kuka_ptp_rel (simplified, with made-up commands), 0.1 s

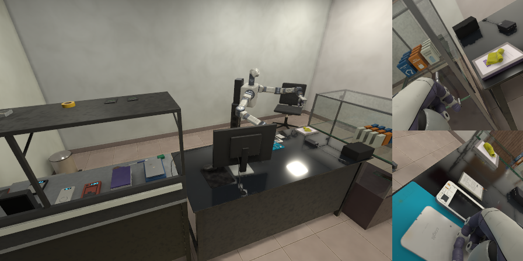R joints -14 76 11 64 117 -75 -84, 398 -637 760, 0 0 -100, 67 74 0, 0, tips 18 40 106, 20 51 107, 6 44 74, -10 40 65, -22 39 59. L joints 77 35 -64 82 83 -61 4, 664 94 938, -1 -21 -98, -76 63 -13, 21, tips 15 -21 124, 15 -72 125, 6 -43 74, -10 -40 66, -21 -40 59. Torso joints 585. Base. Camera 522 -2408 1710, -43 79 -45, 89 46 -3

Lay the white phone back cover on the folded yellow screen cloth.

R: PTP_REL {A1 -0.04, A2 0.15, A3 0.14, A4 0.12, A5 0.02, A6 -0.09, A7 0.21}
R: SET_thumb({thumb_x 0.1, thumb_y -1.4, thumb_z 1.6})
R: SET_index({index_x -0.3, index_y 1.1, index_z 1.6})
L: PTP_REL {A1 -0.01, A2 -0.02, A3 0.00, A4 -0.07, A5 0.02, A6 0.00, A7 -0.05}
L: GRIP(21.4)
